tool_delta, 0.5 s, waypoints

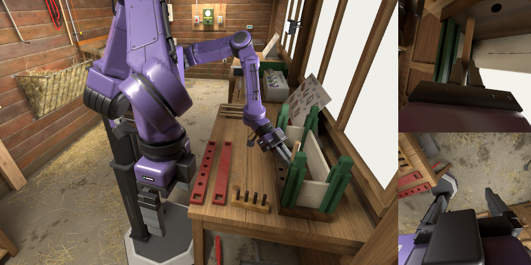R -56 310 254, 0 100 0, -34 0 -94, 94. L 303 478 558, 51 57 -64, 79 -1 62, 17. Base. Camera 638, -1 53 85, 100 2 0

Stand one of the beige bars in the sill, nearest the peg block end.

R500500500 L516500511500500500483 B500500500
